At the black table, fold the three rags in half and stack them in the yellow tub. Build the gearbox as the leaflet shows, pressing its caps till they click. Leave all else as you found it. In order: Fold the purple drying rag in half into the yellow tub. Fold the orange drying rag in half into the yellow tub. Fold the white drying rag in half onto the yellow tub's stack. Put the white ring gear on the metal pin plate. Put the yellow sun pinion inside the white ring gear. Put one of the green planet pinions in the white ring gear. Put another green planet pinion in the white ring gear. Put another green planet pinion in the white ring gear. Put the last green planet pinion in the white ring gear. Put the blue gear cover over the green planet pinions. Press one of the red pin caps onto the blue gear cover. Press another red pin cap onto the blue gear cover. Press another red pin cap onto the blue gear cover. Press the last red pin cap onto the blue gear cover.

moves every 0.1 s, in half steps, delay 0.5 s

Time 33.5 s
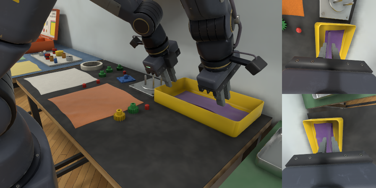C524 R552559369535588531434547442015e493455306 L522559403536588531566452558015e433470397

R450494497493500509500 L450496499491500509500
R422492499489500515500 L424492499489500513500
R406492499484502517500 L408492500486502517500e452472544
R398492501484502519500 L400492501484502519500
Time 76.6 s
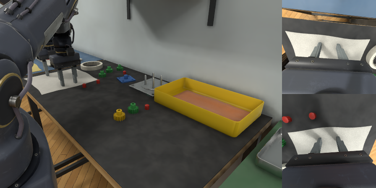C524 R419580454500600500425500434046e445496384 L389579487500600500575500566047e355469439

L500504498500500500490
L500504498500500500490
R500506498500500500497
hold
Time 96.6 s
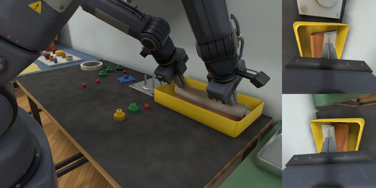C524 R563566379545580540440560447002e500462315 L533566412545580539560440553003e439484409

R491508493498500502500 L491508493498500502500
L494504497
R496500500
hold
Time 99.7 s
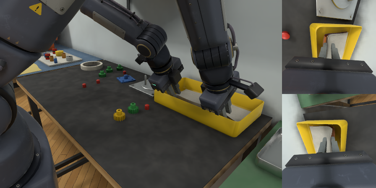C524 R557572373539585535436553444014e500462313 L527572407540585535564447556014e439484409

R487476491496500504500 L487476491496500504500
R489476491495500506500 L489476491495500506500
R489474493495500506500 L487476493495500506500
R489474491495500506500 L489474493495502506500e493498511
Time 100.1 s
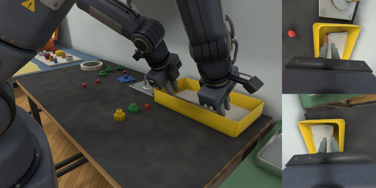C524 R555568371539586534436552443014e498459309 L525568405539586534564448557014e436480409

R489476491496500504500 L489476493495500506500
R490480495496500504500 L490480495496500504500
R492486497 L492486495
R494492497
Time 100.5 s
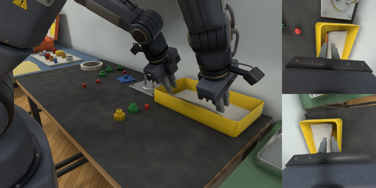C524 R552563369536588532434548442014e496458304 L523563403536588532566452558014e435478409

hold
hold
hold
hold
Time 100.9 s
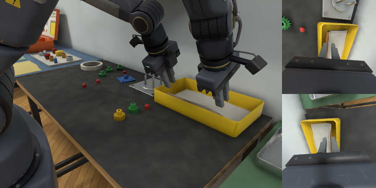C524 R551559368534590529433545441014e495457302 L521559401533590529567456559014e433478411

Re500508498 L496496500e500508500
R498496502e496512496 Le498512500
Re493518493 Le496516500
Re491520491 Le496520500
Re489524489 Le494524497
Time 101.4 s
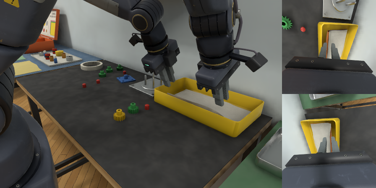C524 R551559368533590529433544441014e494456302 L521559401533590529568456559014e433477411

Re487528489 Le492526497
R496496500e485532489 Le492530497
R496496500e485532489 Le492532497
Re485534491 Le492532495
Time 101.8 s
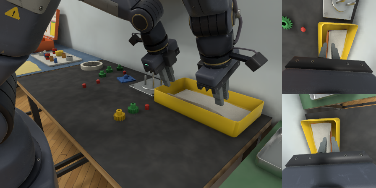C524 R551558368533590529433544440014e493459300 L521558401533590529568456559014e432480411

Re487536493 Le494532495
Re487536493 Le494534495
Re489534493 L498498500e496532496
R498498500e490530495 Le496528496
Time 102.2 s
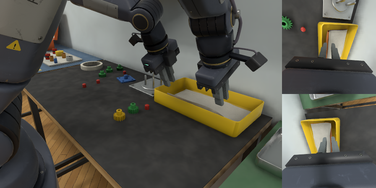C524 R551558368533590529433544440014e490464298 L521558401533590529568456559014e430484411

Re492528497 Le498526496
Re494524497 Le498522496
L498500500
R496500500e500512500 Le500512498
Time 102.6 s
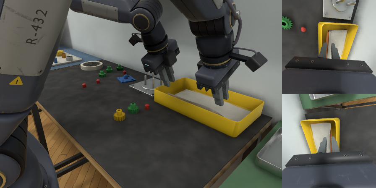C524 R551558368533590529433544441014e487471296 L521558401533590529568456559014e429490410

hold
hold
L498498500500500500500
hold
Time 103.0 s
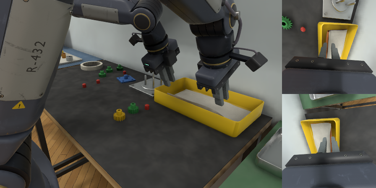C524 R551558368533590529433544441014e484476294 L521558401533590529568456559014e427495409

hold
R485498493498494500520 L478500502498498502526
R469498485494486497500 L455500504496496504500
R452498476492478497500 L431500506493494505500
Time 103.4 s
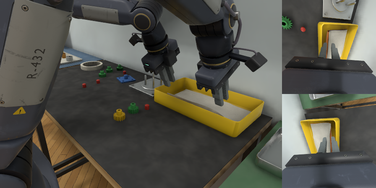C524 R550558368533590529433544441014e484477294 L521558401533590529568456559014e427496409

R443498469490470495500 L417502507493494507500
R440498473488468495500 L412504520493494509500
R441500483487468493500 L410504536493496509500
R446500495485470493500 L413506554493496507500
R449500503485472493500 L414504563493498507500
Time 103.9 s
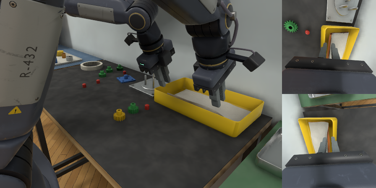C524 R547558366532590529437543435021e482476293 L515559402531591528567458561017e425495410

R453500508485474493500 L417504569493498507500e424488539
R455502508487474491500 L423502571493500505500
R457502512487474491500 L425504576495500506500
R459500512487476491500 L425502574495500506500
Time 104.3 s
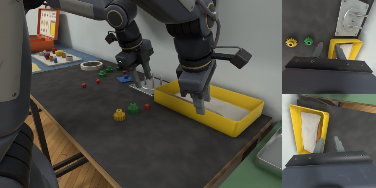C524 R535559361530591528455539420034e474473288 L498560407525594524567465565040e412488416

R461502515487476491500 L427504576495500506500
R461502515487476491500 L429504578495500506500
R460502516487476493500 L427504580495498506500
R461500515487478493500 L429504578495500506500
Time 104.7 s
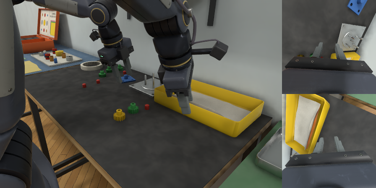C524 R526559362531592524475533409034e471472287 L481561421521596520568471567040e396485423

R461502515487478491500 L431502576495500506500e449504509
R461502515487476491500 L429502578495500506500
R460502516487476493500 L431504576496500504500
R460500516487474493500 L431502580497500506500
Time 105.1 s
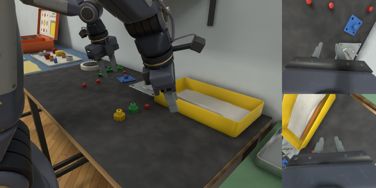C524 R518560365533592521493525403034e470472288 L466562437518597517569476568040e382483426

R458502518489474491500 L432504582495500506500
R458502518491474491500 L434504580495500506500
R456504518491474493500 L438504583495498506500
R456502518490472495500 L442504583495500508500
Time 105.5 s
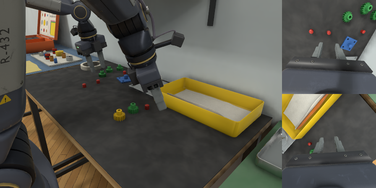C524 R509560369535592517513514402034e471472290 L450563455514598513570481569040e369483427

R454504522492470495500 L448506586493500507500
R452504524496468496500 L454506588493500507500
R450506524498466498500 L462506591493500507500e514548547
R449506526500466500500 L468506589493500507500e522554550
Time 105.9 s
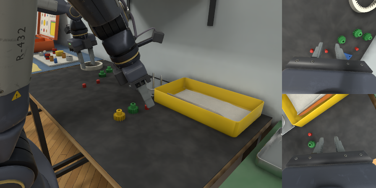C524 R501561372538591517530506405034e473472292 L437563470511599510570485570040e364485429

R448510525500466502500 L472512590493500507500e532560551
R452514524500468502500 L475518582495500508500e538560546
R469522515502478500500 L483530553497500506500
R488526505 L492536521
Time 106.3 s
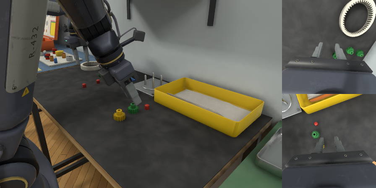C524 R491562377537591521550500413034e474473295 L427565488505600505571493570040e364491435

R496518498500498500500 L498524502
hold
L500498498
L500498498
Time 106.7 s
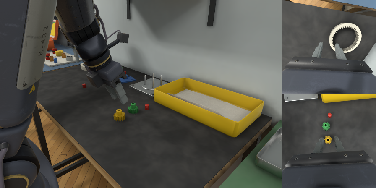C524 R481564382530591529569500427034e476473297 L421568506501600499571500570040e370503446

hold
hold
R500500496 L502498496
R502500496 L503496494
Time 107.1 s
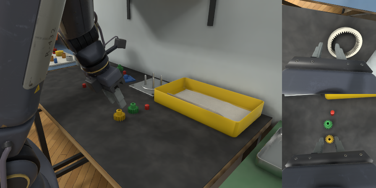C524 R480567383530591529570500429034e478473300 L420573508500600500571500570040e371506448

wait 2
L500498498
hold
L500500498
L500504498
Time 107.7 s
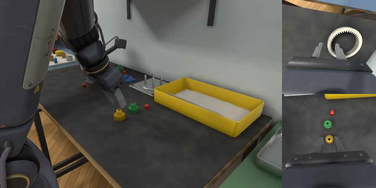C524 R481568383530591529570500429034e478473300 L421573507500600500571500570040e371506448

L500510498
L500512500
L500510500
L500508500
L500510498
L500510498
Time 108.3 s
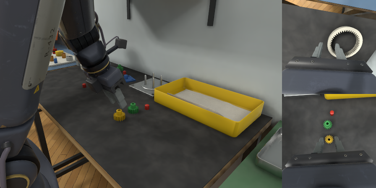C524 R481568383530591529570500429034e478473300 L421573507500600500571500570040e371506448

L500510498
L498510498
L498510498
L498508498
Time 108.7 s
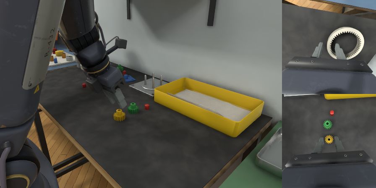C524 R481568383530591529570500429034e478473300 L421576508500600500571500570040e371507448

L500506498
hold
hold
L500492498502498500482
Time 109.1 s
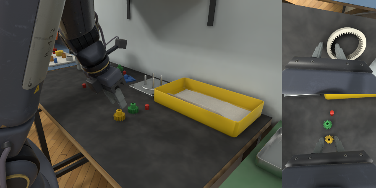C524 R481568383530591529570500429034e478473300 L421578508500600500571500570040e371508449

L498488498
L498488498
hold
hold
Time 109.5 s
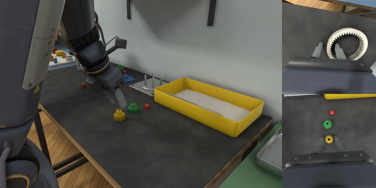C524 R481568383530591529570500429034e478473300 L421580508500600500571500570040e371508449

hold
L500498498
hold
hold
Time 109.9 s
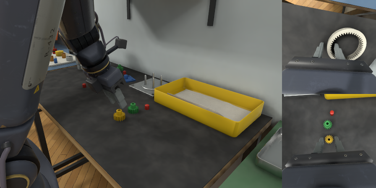C524 R481568383530591529570500429034e478473300 L421578508500600500571500571027e371507448

L500498498500500498478
hold
hold
hold
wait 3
